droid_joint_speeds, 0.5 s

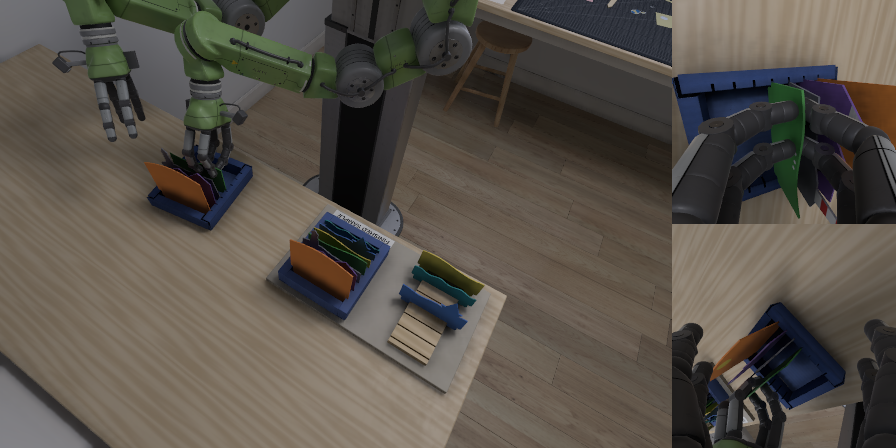R joints 24 -23 71 75 152 143 -118, 486 -257 979, 31 35 -88, -56 -68 -47, 126, tips 19 -74 147, 18 74 147, -18 74 147, -18 -74 147. L joints -53 -6 55 62 106 133 2, 433 -96 908, 37 19 -91, 92 7 38, 0, tips 18 16 147, 18 3 139, -18 3 140, -18 17 147. Torso joints 726. Base. Camera 811 417 1574, -50 -26 -82, -54 84 6

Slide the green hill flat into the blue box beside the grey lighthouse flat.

[0.00, -0.01, 0.00, 0.00, 0.00, 0.00, 0.00, 0.00, 0.000, 0.000, 0.000, 0.000, 0.000, 0.000, 0.000, 0.000, 0.000, 0.000, 0.000, 0.000, -0.01, -0.01, 0.05, -0.01, -0.04, 0.05, -0.04, 1.00, 0.000, -0.009, -0.002, 0.000, -0.003, 0.002, 0.000, 0.000, 0.000, 0.000, -0.008, -0.001, 0.000, 0.000, 0.000, 0.000]
